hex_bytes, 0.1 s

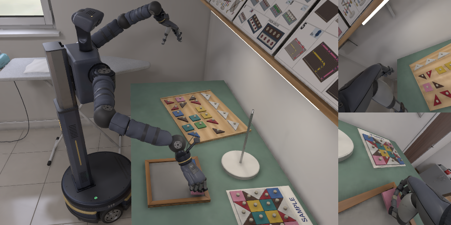R 137 888 743, 3 100 -3, 68 -4 -73, 3, tips 18 33 106, 18 57 108, 7 45 63, -10 42 56, -22 42 51. L 29 522 1547, 0 100 0, -87 0 -49, 96, tips 15 12 123, 21 -106 124, 4 -106 125, -13 -107 122, -28 -104 102. Base. Camera 1740, 1 56 83, 100 -2 0

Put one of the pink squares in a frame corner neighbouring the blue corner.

7FB8028108018047AAFFF800800800800800800800800800800800800800800800800800800800800800000800800800800800800800800800800800800800800800800800800
